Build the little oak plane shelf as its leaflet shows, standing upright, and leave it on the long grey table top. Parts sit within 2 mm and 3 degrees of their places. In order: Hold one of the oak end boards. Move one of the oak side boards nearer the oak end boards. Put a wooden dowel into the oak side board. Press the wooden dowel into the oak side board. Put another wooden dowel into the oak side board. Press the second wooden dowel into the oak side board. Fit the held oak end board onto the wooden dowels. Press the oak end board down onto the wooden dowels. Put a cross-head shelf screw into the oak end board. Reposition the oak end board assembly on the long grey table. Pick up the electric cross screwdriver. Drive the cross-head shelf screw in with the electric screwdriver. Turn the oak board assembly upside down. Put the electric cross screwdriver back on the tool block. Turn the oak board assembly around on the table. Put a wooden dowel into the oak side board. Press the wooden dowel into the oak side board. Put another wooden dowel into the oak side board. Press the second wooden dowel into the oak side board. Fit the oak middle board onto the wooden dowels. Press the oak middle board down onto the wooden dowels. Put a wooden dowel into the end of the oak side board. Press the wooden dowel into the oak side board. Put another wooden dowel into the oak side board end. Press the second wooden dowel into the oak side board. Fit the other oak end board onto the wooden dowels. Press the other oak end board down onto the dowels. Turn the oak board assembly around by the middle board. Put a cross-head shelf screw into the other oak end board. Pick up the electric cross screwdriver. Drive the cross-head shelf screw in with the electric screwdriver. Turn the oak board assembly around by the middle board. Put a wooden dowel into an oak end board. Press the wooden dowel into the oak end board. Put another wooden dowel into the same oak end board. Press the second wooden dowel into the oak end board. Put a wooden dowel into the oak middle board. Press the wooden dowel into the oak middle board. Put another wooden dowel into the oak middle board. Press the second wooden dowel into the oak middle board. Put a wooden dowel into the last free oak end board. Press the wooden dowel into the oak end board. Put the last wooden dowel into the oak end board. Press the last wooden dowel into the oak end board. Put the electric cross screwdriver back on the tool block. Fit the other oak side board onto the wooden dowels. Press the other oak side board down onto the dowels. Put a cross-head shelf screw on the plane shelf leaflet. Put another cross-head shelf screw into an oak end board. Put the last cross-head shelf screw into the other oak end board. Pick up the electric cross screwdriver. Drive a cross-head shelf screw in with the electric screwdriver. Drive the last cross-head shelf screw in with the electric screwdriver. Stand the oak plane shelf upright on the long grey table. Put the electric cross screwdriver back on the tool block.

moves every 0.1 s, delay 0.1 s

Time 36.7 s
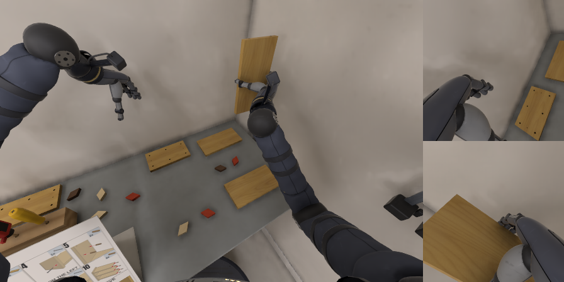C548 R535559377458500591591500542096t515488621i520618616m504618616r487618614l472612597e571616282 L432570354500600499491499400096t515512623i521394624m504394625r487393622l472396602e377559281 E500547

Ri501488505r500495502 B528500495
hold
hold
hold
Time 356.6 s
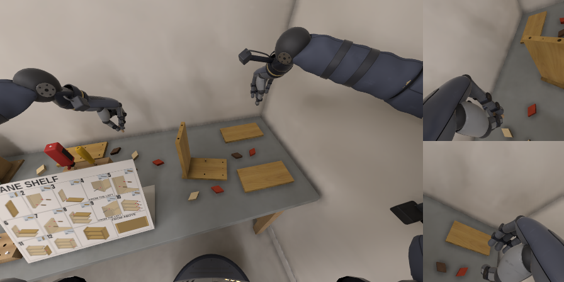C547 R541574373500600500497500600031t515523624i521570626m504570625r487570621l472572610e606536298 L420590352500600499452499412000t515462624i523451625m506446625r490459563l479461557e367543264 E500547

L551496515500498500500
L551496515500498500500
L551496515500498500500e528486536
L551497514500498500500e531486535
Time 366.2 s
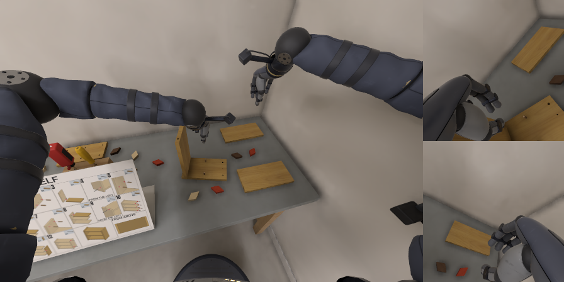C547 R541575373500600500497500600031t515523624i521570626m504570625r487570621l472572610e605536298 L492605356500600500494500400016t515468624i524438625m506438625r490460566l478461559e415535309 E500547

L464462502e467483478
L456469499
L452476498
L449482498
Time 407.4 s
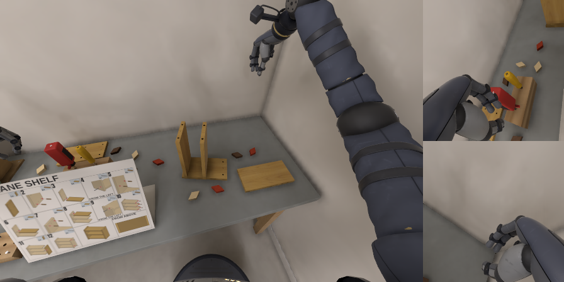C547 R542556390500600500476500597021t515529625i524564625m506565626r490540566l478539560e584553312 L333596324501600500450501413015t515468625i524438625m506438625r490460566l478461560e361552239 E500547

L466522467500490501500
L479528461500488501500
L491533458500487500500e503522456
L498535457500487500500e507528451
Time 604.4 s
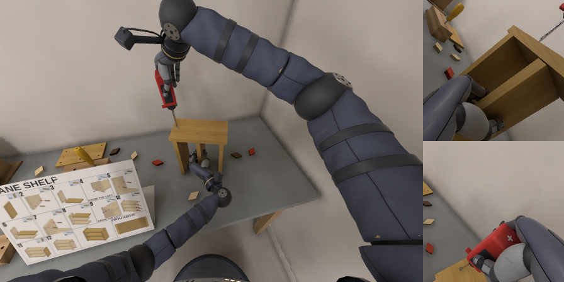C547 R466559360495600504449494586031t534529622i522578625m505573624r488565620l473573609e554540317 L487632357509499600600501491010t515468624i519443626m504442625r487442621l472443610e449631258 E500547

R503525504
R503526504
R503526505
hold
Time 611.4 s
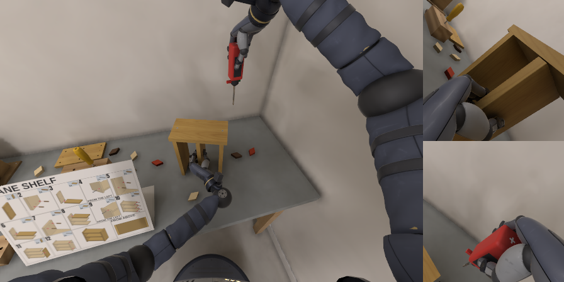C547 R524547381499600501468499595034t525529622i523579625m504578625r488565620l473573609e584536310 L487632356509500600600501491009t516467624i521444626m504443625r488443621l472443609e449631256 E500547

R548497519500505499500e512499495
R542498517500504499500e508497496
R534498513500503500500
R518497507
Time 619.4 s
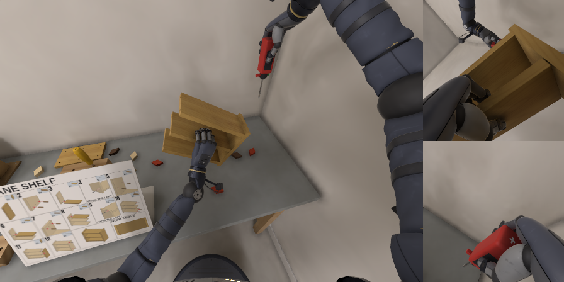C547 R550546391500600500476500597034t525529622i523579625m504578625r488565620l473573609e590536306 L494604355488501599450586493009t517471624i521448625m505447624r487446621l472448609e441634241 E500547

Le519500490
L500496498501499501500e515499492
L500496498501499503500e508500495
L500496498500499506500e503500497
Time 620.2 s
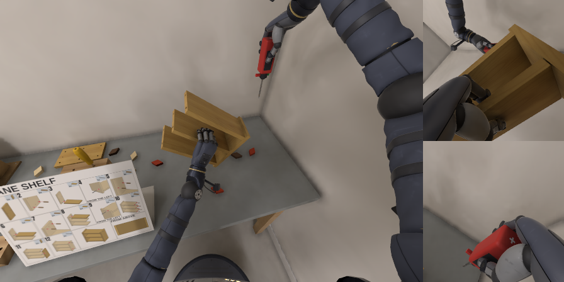C547 R550547391500600500476500597034t525529622i523579625m504578625r488565620l473573609e590536306 L495605355486501599438578490009t517471624i521448625m505447624r487447621l472448609e449635235 E500547

L501496498498499517500
L501496498498499517500
L501495498498499517500
L500497497498500517500
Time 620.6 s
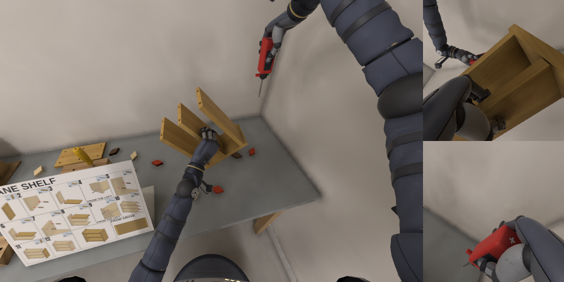C547 R550547391500600500476500597034t525529622i523579625m504578625r488565620l473573609e590536306 L495605355484501599420558486009t517471624i521447625m505446624r487446621l472447609e450634234 E500547

L500499497498500517500
L500502498498500517500e489501506
L500504498498500517500
L499508499498500517500
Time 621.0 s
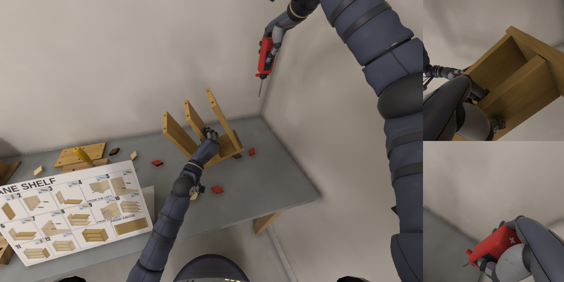C547 R550547391500600500476500597034t525529622i523579625m504578625r488565620l473573609e590536306 L495606355483501599407534484009t518470624i522446626m505446625r487447621l473448609e448635235 E500547

L500510498498501517500t506442459i496534479r501504499
L500512498498501515500
L500512498499500512500t504444460i496537477m500510494
L500513498499500509500t503445461m500511494r500505498l501501499
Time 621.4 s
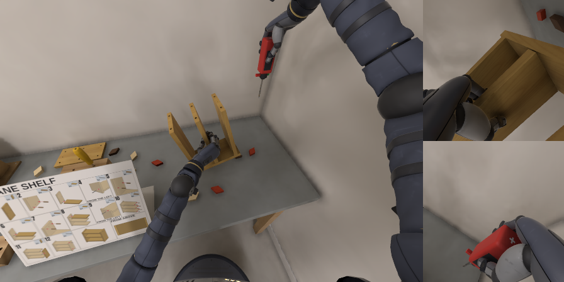C547 R550546391500600500476500597034t525529622i523579625m504578625r488565620l473573609e590536306 L495612355484501599402509484008t521467623i522443627m505445625r488447622l473448609e443635237 E500547

L500512498499500506500
L500511498500500503500t502447462i496540476r501506498
L500509498
L500506498
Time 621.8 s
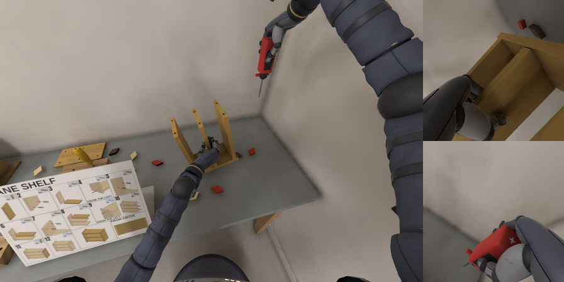C547 R550546391500600500476500597034t525529622i523579625m504578625r488565620l473573609e590536306 L495619355483501599401498483007t521465623i522441627m505444625r487447622l474448608e442635237 E500547

L499503498t500448462i496541474m500512493r501506497l501500500
hold
L500498498t499448463l499500500
hold
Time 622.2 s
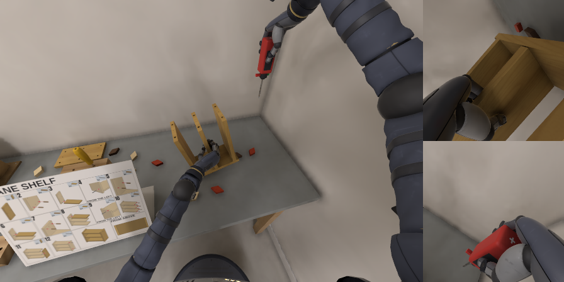C547 R550546391500600500476500597034t525529622i523579625m504578625r488565620l473573609e590536306 L495622355483501599401498484007t522465623i522441627m504444625r488448622l474448608e441635236 E500547

hold
hold
Lt498449463l500501500
hold
L499497499501501501500
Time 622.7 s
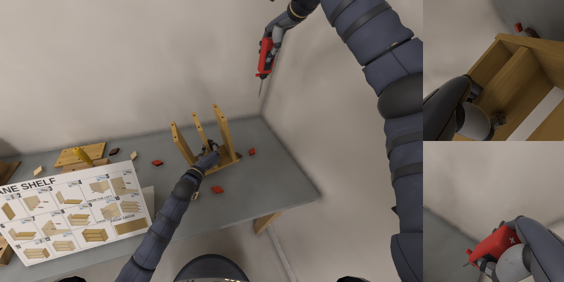C547 R550546391500600500476500597034t525529622i523579625m504578625r488565620l473573609e590536306 L495622355483501599401498484007t521465623i522441627m504444625r488448622l473449608e441635236 E500547

L499500499501502503500t497449464l501501500
L499502498500502505500
L500502498500502505500
L500500498501503505500
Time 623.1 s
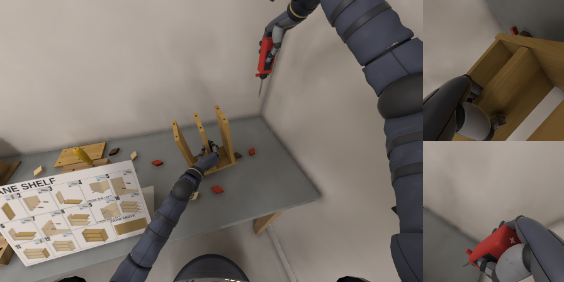C547 R550546391500600500476500597034t525529622i523579625m504578625r488565620l473573609e590536306 L495624355486500599401493486007t521465623i522441627m504444625r488447622l473449609e438634237 E500547

L499501498501503505500m501513493l502502499
L499502498501503505500
L500502498500503505500
L499501498500503505500
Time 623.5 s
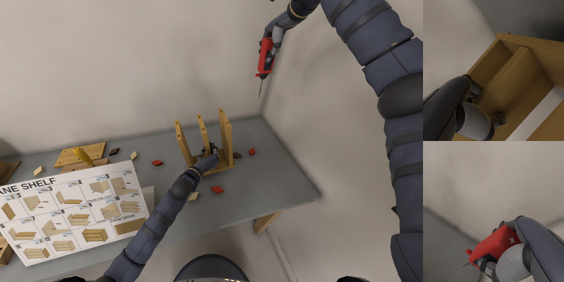C547 R550546391500600500476500597034t525529622i523579625m504578625r488565620l473573609e590536306 L495626355491499600402485491007t521465623i522441627m505444625r488447622l474449608e433634240 E500547

L499501498501503505500
L500501499501503505500
L499501499501503505500
L499503498500502504500
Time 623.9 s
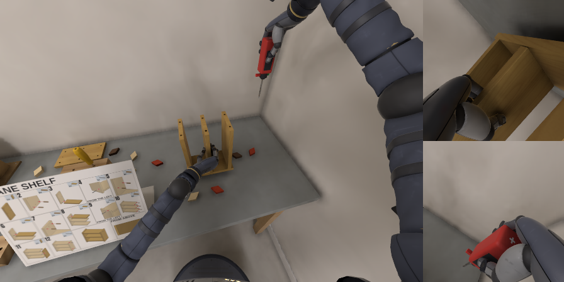C547 R550546391500600500476500597034t525529622i523579625m504578625r488565620l473573609e590536306 L495628355495499600403478495007t521465623i522440627m505444625r488447622l474449608e427633243 E500547

L499507498500501503500i496543473l503501499
L500509498501501502500
L501511498
L501507498l501500500
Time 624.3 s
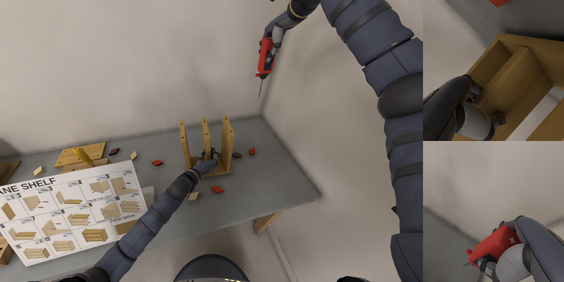C547 R550546391500600500476500597034t525529622i523579625m504578625r488565620l473573609e590536306 L495633355497498600404474497007t521464623i522440627m505444625r488447622l475449608e425632244 E500547

L500502498
hold
hold
L500499499t497458476i497534482m500510495r501505498l500500499
Lt497485495i499513496m500504499r500502499l500500499
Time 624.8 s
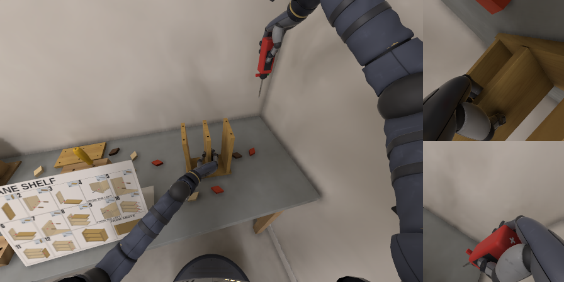C547 R550546391500600500476500597034t525529622i523579625m504578625r488565620l473573609e590536306 L495635355497498600404474497007t521464623i522440627m505443625r488447622l475448608e425632244 E500547

Lt500501500i500499500m500499500r500499500l500499500
Lt499501500i500498500m500498500r500498500l500498501
Lt499502499i500497499m500497499r500496500l500496501
Lt499503499i500496499m500496499r500496500l500496500
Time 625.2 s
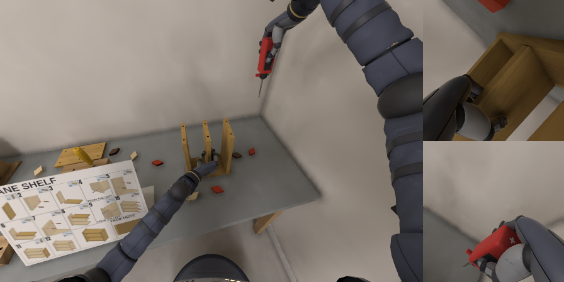C547 R549546392500600500476500597034t525529622i523579625m504578625r488565620l473573609e590536307 L495634355497497600404474497012t522467624i522438627m505442626r488446622l475447608e425632244 E500547

Lt496510500i499488498m500489500r500486500l499489501
Lt495515501i499486499m499485500r500482500l499483501
Lt495511501i500490499
Li500497500m499494500r500492500l499488500
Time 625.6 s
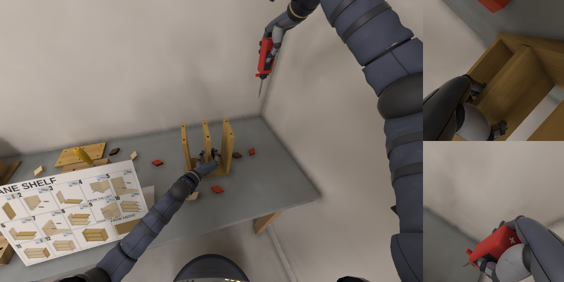C547 R550546392500600500476500597034t525529622i523579625m504578625r488565620l473573609e590536307 L495634355497498600404474497032t519476623i521427626m505431625r488432622l474435610e425632244 E500547

hold
Li500501500l499496500
Lt499500500
hold
hold
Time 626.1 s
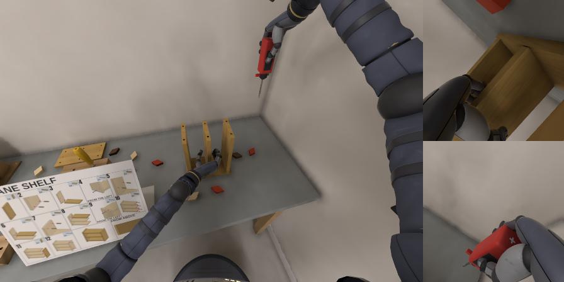C547 R550546392500600500476500597034t525529622i523579625m504578625r488565620l473573609e590536307 L495635355497498600404474497042t515482624i521425625m504425625r488425622l473423610e425632244 E500547

L502498485
L505498470e507504469
L506497462
L506497460
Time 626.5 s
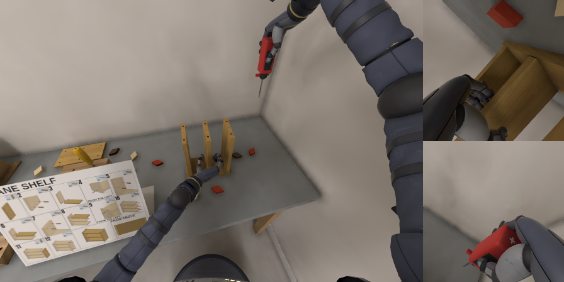C547 R550546392500600500476500597034t525529622i523579625m504578625r488565620l473573609e590536307 L497634347497498600404474497042t515482624i521425625m504425625r488425622l473423610e426633238 E500547

L506498463
L505498470
L503498483
L501499494
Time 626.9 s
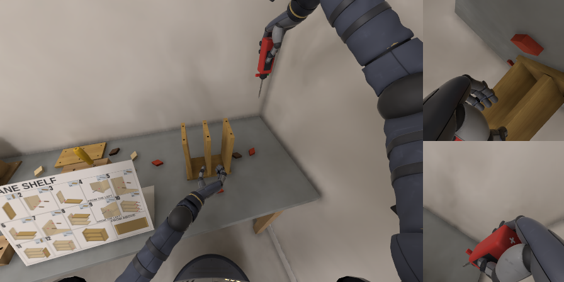C547 R549546392500600500476500597034t525529622i523579625m504578625r488565620l473573609e590536307 L499633332497498600404474497042t515482624i521425625m504425625r488425622l473423610e429633223 E500547

hold
hold
Li500499500
Lt500507502i500491502m500495501r500505498l500501499
Lt500517502i501480502m500485502r500520487l502515496
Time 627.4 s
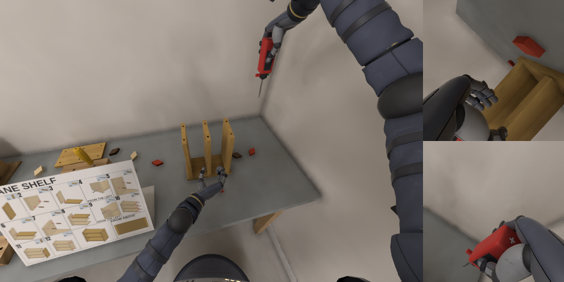C547 R550546392500600500476500597034t525529622i523579625m504578625r488565620l473573609e590536307 L499633332497498600404474497043t515482624i521424625m504425625r488425622l473423610e429633221 E500547

Lt500525500i502478500m501475501r502535464l505532482
Lt500522498i502481497m502475499r502528455l506535461
Lr502513464l504520460
Li501494498l501505471
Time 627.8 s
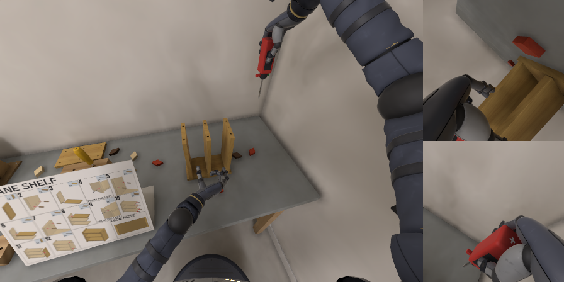C547 R550546392500600500476500597034t525529622i523579625m504578625r488565620l473573609e590536307 L499633332497498600404474497095t515509624i523399626m506398626r490461579l479461579e429633221 E500547

Lt500502499
Lr500500498
L499494499498502501500t500488501i500508500m500508499r500499496
L497483498495507503500t500483501i500511500m500512499
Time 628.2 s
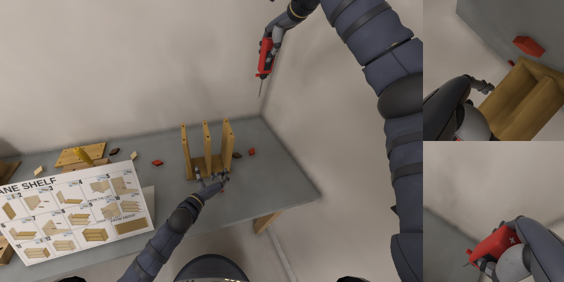C547 R550546392500600500476500597034t525529622i523579625m504578625r488565620l473573609e590536307 L499633332498499600404473497096t515511623i524396625m506394626r490461569l479461560e429633221 E500547

L494472497493511504500t500484501i500511500m500512500r500499498e458492539
L492467497491513506500t500487500i500511499m500513500e455487549
L493465497491514506500t500485500i500512500m500513500e457480556
L494464497491515506500t500485500i500512500m500512500e461474558
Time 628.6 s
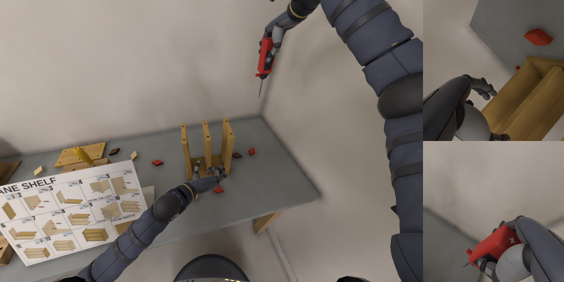C547 R550546392500600500476500597034t525529622i523579625m504578625r488565620l473573609e591536307 L497621331514510599407467516064t515491624i523413625m506411625r490460566l479461560e414629236 E500547

L494463497490515507500t500488500i500513500m500512500e467470556
L494463496490515507500t500491500i500512500m500512500e474467554
L493463497490515506500t500492500i500512500m500512500e479465550
L492463498490515506500t500492500i500511500m500511500
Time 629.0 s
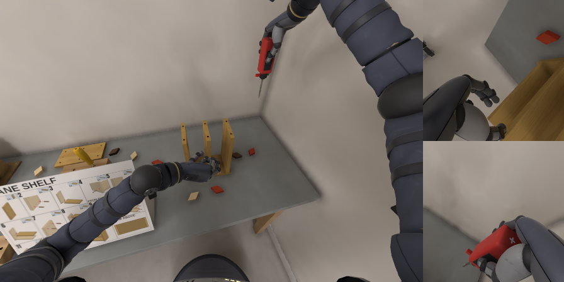C547 R550546392500600500476500597034t525529622i523579625m504578625r488565620l473573609e590536307 L495606329533526591417462541033t515476624i524429625m506427625r490460566l479461560e399617260 E500547

L484464500489512505500t500496499i500503500m500502500l500500499
L471468504486507503500t502476492i499512497m500511496r500500498l500499498
L459475507486501500500t500498499i500502499m500502499r500500499l500499500
L452486510487494497500t502481492i498512496m500511496r500499498l500500499
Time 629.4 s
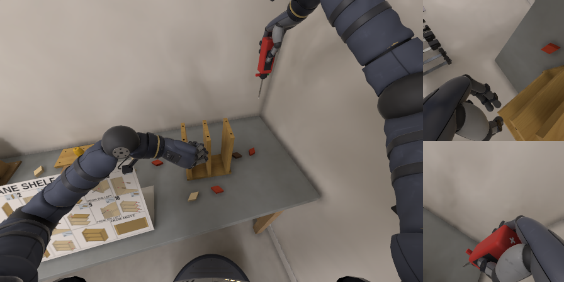C547 R549546392500600500476500597034t525529622i523579625m504578625r488565620l473573609e590536307 L486592329543544579426467559005t516460621i523441624m506438623r490460565l479461559e390601275 E500547

L449495512488489496500t499510504i501497502m500499503r500500501l500500501e474487475
L449500513490486496500t501494499i500503500m500503500r499500500l500500499
L450502513490486496500t499512504i501495502m500496502r500500501l500500501
L450502513490486495500t499508502i500496501m500497501r500500501
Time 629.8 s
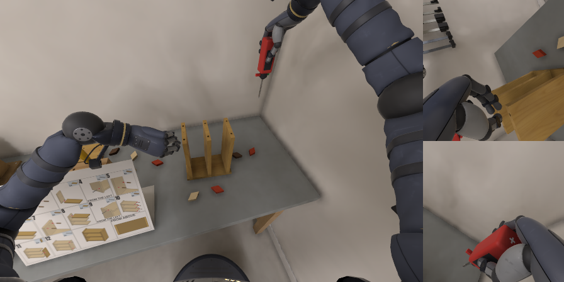C547 R550546392500600500476500597034t525529622i523579625m504578625r488565620l473573609e591536307 L463591334533555576416481550002t516459622i523443624m506441624r490460565l478461559e379593265 E500547

L450502513491486495500
L450502512491486496500
L449503511490485496500
L449503510490485495500
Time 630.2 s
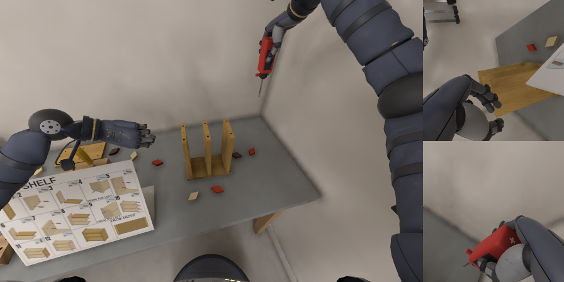C547 R550546392500600500476500597034t525529622i523579625m504578625r488565620l473573609e590536307 L441592340522564573406494533015t515468624i523438625m506438625r490460566l478461560e371586254 E500547

L449504507490485495500
L449505503491485495500
L449506499492485495500
L449506494492485495500
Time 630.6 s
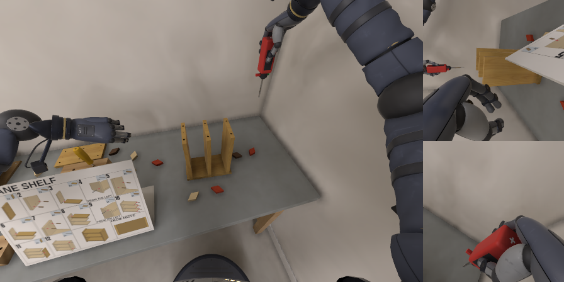C547 R550546392500600500476500597034t525529622i523579625m504578625r488565620l473573609e590536307 L417595342512573567401506511015t515468624i523438625m506438625r490460566l478461560e366580244 E500547

L450507490492485495500
L450508488492484494500
L450509487492484494500
L450509487492485494500
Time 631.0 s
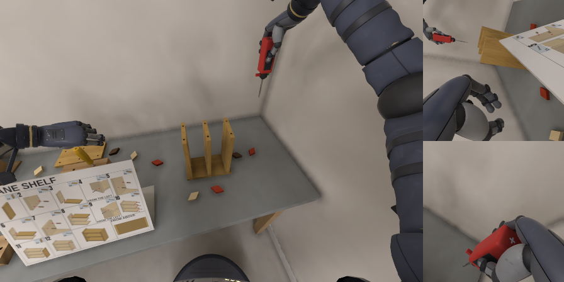C547 R550546392500600500476500597034t525529622i523579625m504578625r488565620l473573609e590536307 L395598338504580560402515486015t515468624i523438625m506438625r490460566l478461560e365580234 E500547

L450509487492485494500
L450509487492484495500e502503489
L450509487492484495500e501500492
L450509487492484494500e500498495
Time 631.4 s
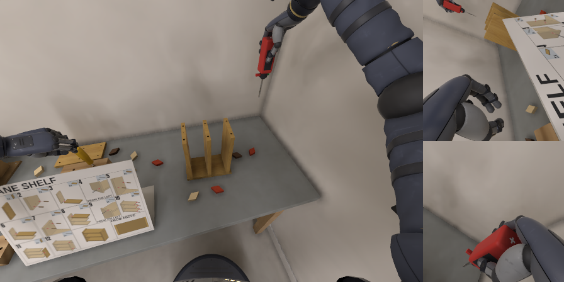C547 R550546392500600500476500597034t525529622i523579625m504578625r488565620l473573609e590536307 L372602332499587550410521462015t515468624i523438625m506438625r490460566l478461560e367584228 E500547

L450509488492484494500e499496498
L450509488492484494500e497493500
L450509487492485494500e496491503
L450509487492485495500e495488506
